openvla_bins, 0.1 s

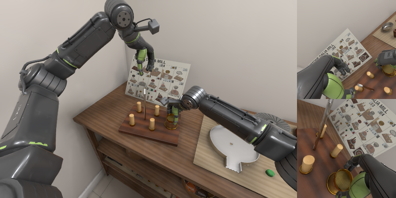R 122 92 623, -5 81 58, -14 -58 80, 62, tips 15 8 125, 24 85 126, 6 85 125, -10 42 59, -21 40 53. L -13 -121 511, -1 81 58, -54 49 -68, 40, tips 15 -19 124, 24 -74 125, 6 -74 125, -10 -40 66, -21 -39 59. Base. Head 28 36. Camera 525, 0 -81 -58

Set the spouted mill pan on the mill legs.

132 124 123 128 128 128 210 128 128 128 128 128 128 128 128 128 128 128 128 128 128 128 128 128 128 128 128 128 106 128 128 128 128 128 128 128 128 128 128 128 128 128 128 128 128 128 128 128 128
